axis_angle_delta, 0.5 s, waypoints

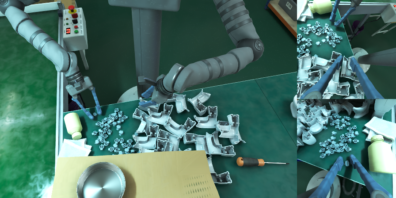R 506 -151 20, 43 46 -78, 72 -69 0, 23. L 447 62 91, -17 -50 -85, -99 9 14, 26. Camera 980 165 872, -57 -9 -82, -16 99 0

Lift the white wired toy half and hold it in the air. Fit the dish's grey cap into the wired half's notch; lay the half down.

right position: 0.0 0.0 2.0; rotation: 0.02 -0.04 1.00 1.0
left position: 0.0 0.0 0.0
